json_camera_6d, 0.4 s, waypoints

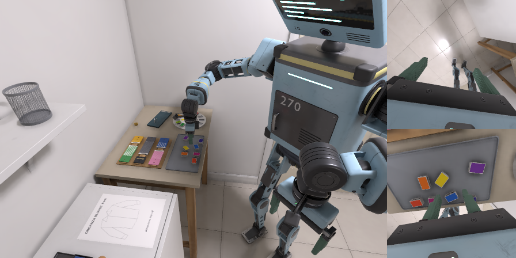R -13 56 1177, 3 82 57, 7 -57 82, 50. L 246 241 513, 2 82 57, -53 -47 70, 110. Base. Camera 786, -3 -82 -57
{"right": {"position": [-0.013, 0.056, 1.177], "rotation": [-0.997, -0.017, 0.075, 0.071, -0.570, 0.818], "gripper": 0.050}, "left": {"position": [0.246, 0.241, 0.513], "rotation": [-0.847, 0.320, -0.424, -0.531, -0.473, 0.703], "gripper": 0.110}, "base": [0.000, 0.000, 0.000]}

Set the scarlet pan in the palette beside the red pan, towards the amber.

{"right": {"position": [0.002, 0.140, 1.084], "rotation": [-0.996, -0.021, 0.084, 0.081, -0.571, 0.817], "gripper": 0.050}, "left": {"position": [0.246, 0.242, 0.513], "rotation": [-0.847, 0.322, -0.423, -0.531, -0.473, 0.703], "gripper": 0.110}, "base": [0.000, 0.000, 0.000]}
